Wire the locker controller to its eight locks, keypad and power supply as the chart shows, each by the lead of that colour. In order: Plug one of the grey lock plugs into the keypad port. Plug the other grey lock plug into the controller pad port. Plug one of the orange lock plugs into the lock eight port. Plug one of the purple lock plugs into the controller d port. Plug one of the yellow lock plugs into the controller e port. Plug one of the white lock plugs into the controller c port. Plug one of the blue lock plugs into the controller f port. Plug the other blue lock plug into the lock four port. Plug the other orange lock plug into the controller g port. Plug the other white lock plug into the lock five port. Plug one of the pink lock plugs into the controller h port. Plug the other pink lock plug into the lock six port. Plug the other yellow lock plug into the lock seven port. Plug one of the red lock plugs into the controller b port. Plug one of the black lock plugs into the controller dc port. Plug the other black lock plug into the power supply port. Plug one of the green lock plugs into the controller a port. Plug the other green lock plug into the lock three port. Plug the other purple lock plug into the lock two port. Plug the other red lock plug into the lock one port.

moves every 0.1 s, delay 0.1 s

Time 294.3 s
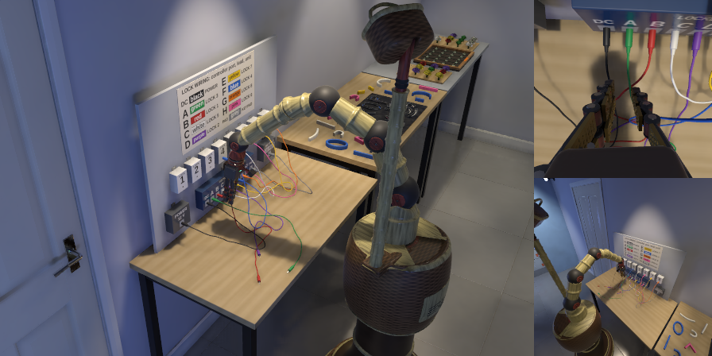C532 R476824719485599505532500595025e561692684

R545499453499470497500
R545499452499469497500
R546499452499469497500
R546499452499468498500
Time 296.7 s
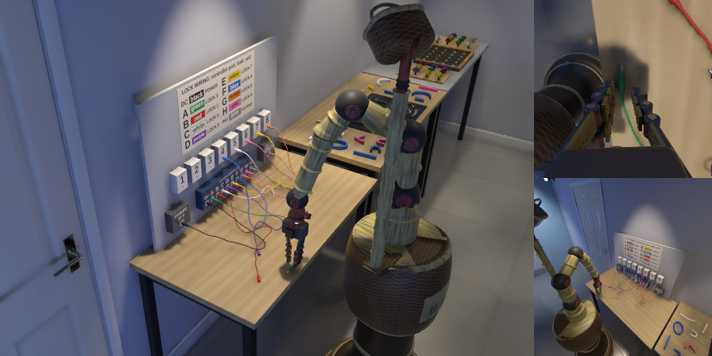C532 R533855658498600494417501556025e575689659

R501508500
R502506500500500501500
R501502500
hold
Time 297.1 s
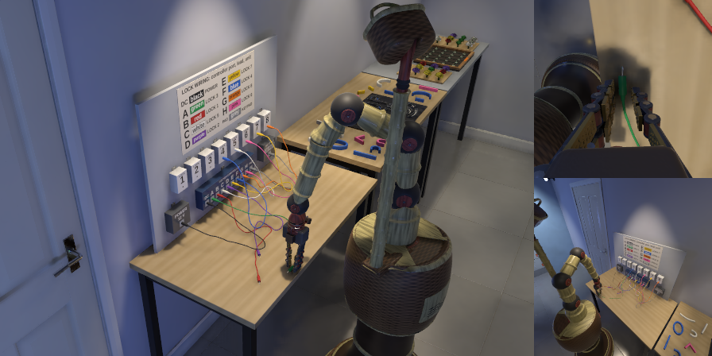C532 R533857658497600494418501557025e573690659

hold
R501501500500500501475
hold
hold
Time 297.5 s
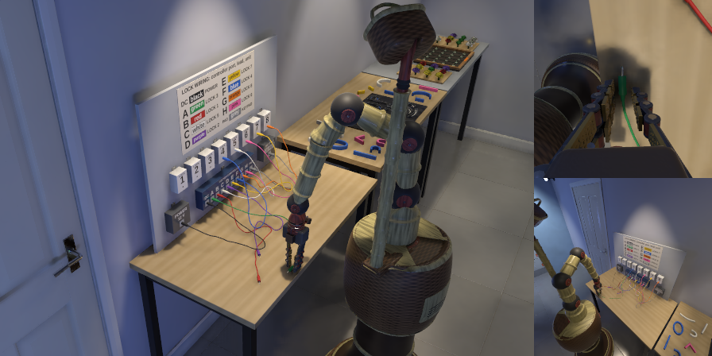C532 R533857658497600494418501557025e573690659

hold
hold
hold
hold
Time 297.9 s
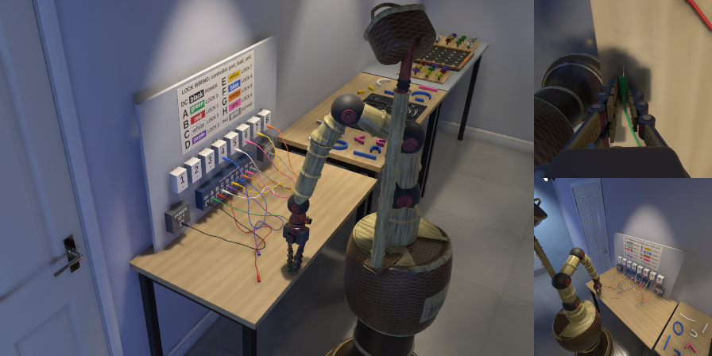C532 R534858658497600494418501557011e573691659

hold
hold
hold
hold
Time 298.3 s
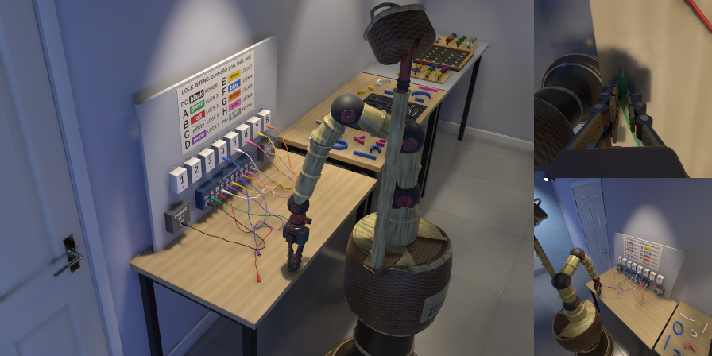C532 R534858658497600494418501557010e573691659

hold
R501483505500503500500
R500465510500506500500
R496450515500509500500
R491446518500511500500
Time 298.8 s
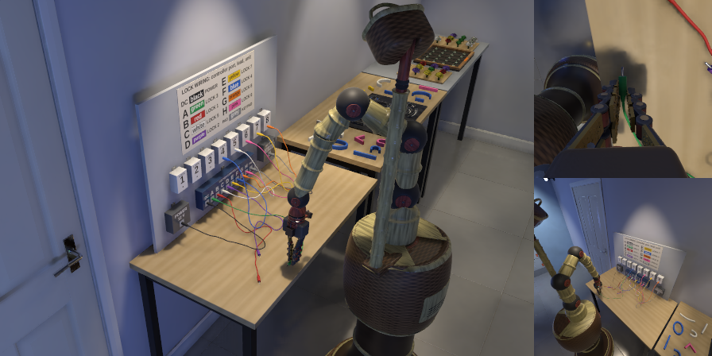C532 R532843662495600494424500565010e581683661

R484444520500513500500
R481445521501513499500
R479446522501514499500
R477448524501515499500
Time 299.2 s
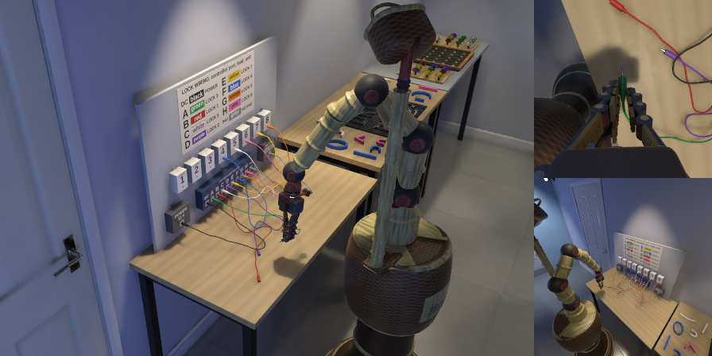C532 R525824670495600495435500576010e594673662

R474454528500518499500
R469460533500521500500
R464470538500524500500
R461476541501525500500
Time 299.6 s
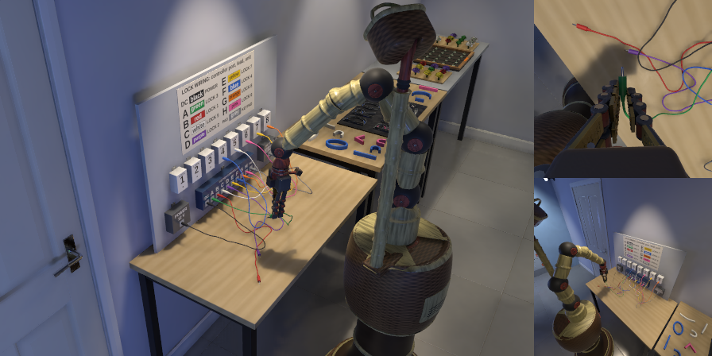C532 R512808683494600496460501592010e593671665

R461481542501526500500
R461482541501526500500
R462482541501526500500
R462482541501526500500
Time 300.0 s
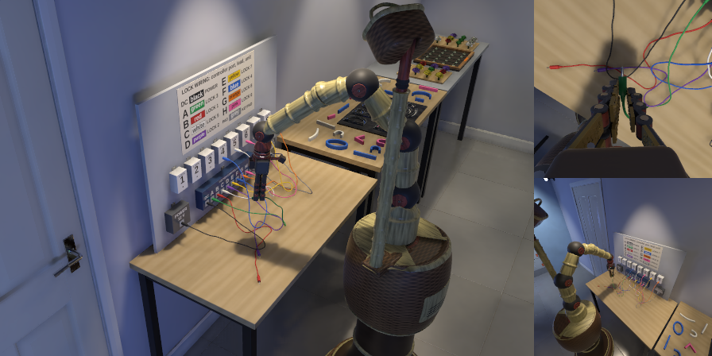C532 R494801701495600499497501600010e582675672

R461482542501526501500
R461482542501526501500
R461483541501525501500
R461486540501524501500
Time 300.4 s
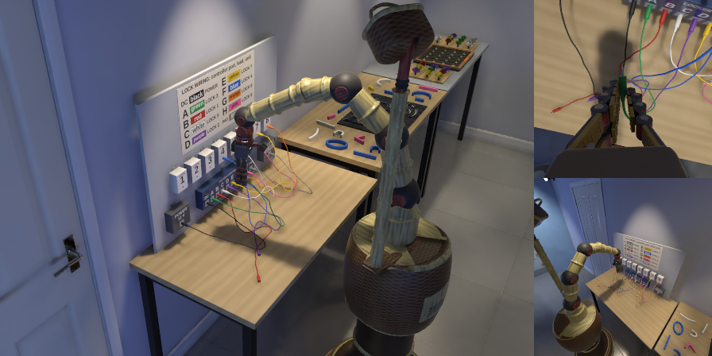C532 R477794719495600501534501594010e570681680

R461494535501518501500
R464502530501511501500
R472504522501505501500
R480502514
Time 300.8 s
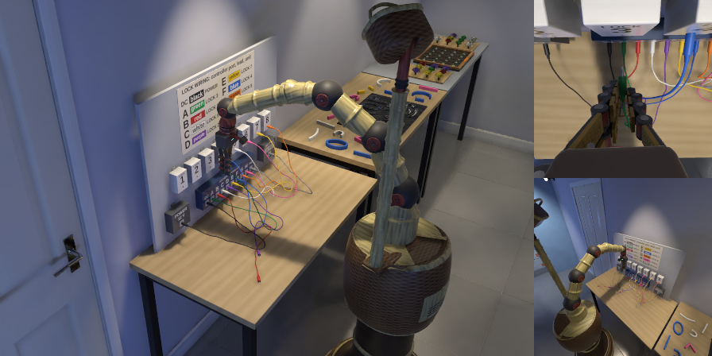C532 R462794732496600502552500586010e557692688

R491498506
hold
hold
hold
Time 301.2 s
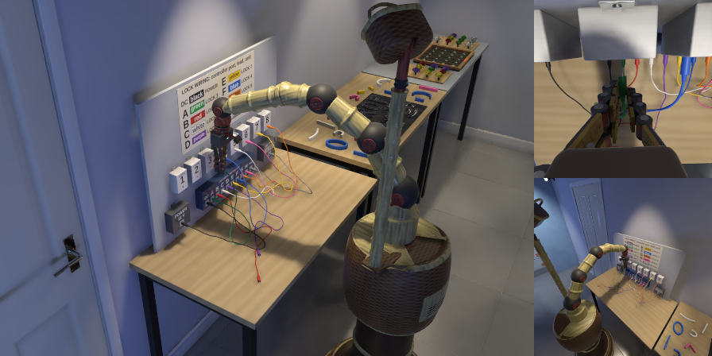C532 R459794733494600503552500586010e556694689

hold
hold
hold
R497499502
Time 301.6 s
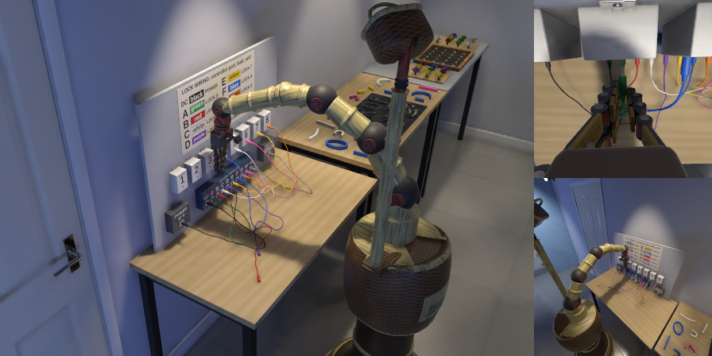C532 R459794733495600503551500586010e555694689

R493499504500499501500
R492499505
R493498505
R495498504
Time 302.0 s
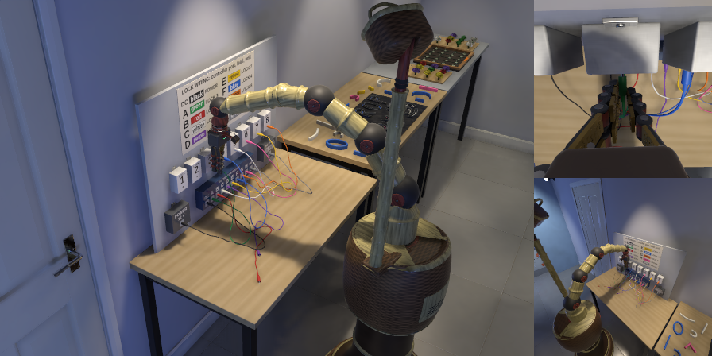C532 R456794735495600502551500586010e552697690

R494498505
R490498507
R487498509
R490498507
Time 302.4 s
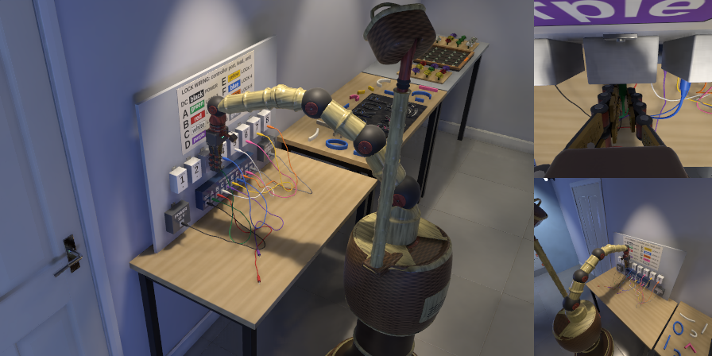C532 R453795737496600502551500586010e549701692

R491496506
R493496505
hold
R495497503
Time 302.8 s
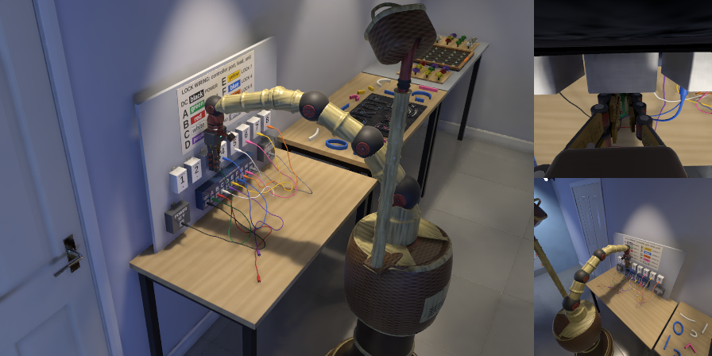C532 R453794737497600502551500586010e548703693

R498498501
hold
hold
R497496502
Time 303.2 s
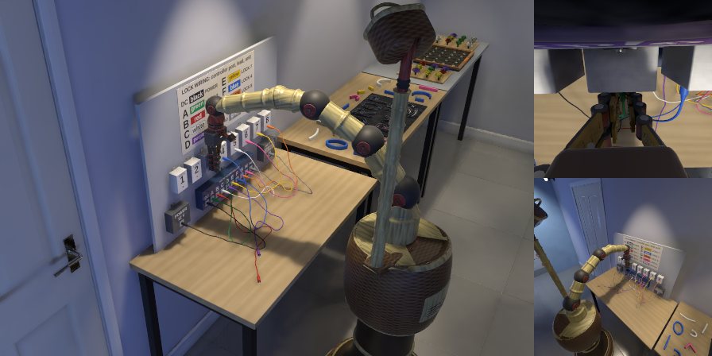C532 R453795737496600502551500586010e549702692

R496495502
R494495504
R491494505
R491494506
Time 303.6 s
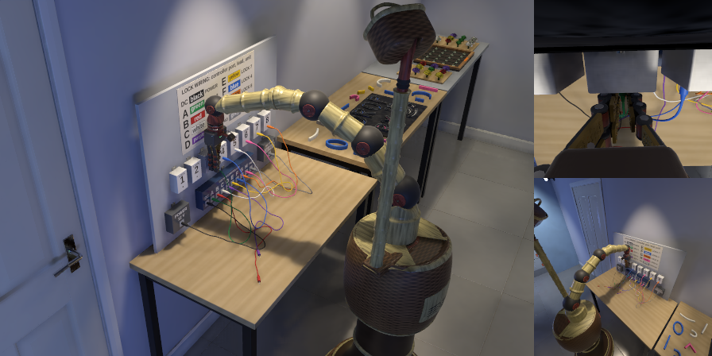C532 R453794737497600502551500586011e548703693

hold
R495495503
R498496501
R499496501
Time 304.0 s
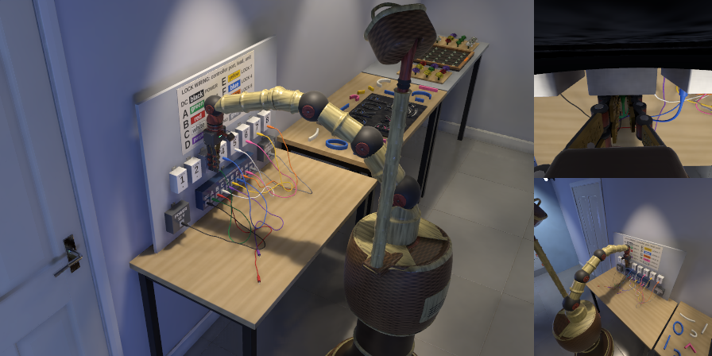C532 R452794737496600502551500586010e548703692

hold
hold
R498496501501500502515
hold
hold
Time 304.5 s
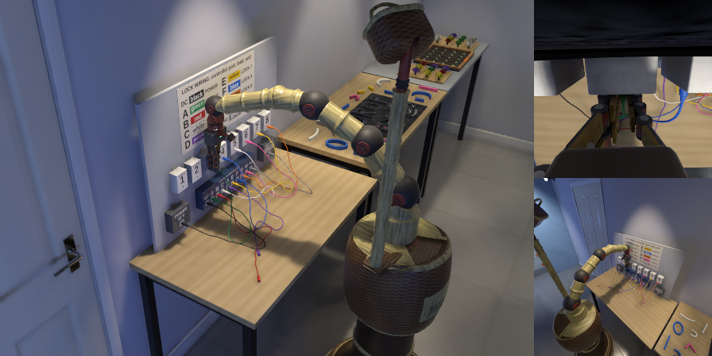C532 R452794737496600502551500586010e549702692

hold
hold
R501497500
hold
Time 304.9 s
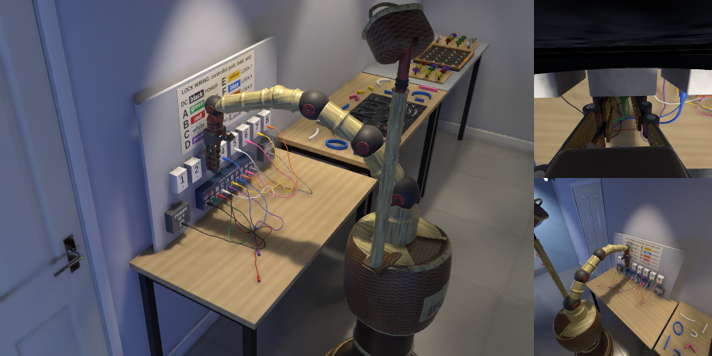C532 R452794737495600503551500586025e549701692

hold
R507490497
R516477491
R529471481501496501500
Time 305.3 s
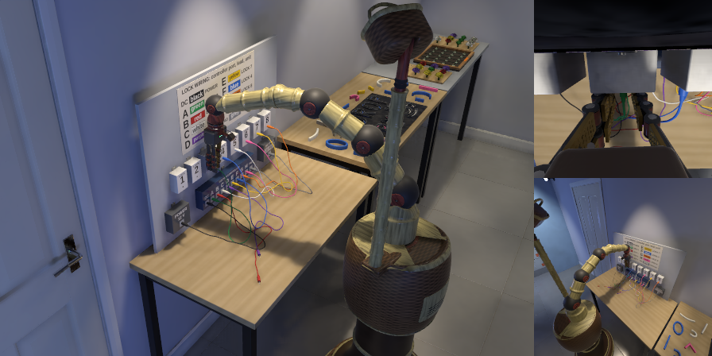C532 R455789735494600503550500586025e552697690

R541476472500491501500
R542487468500482500500
R531497470500473499500
R521505474500467499500
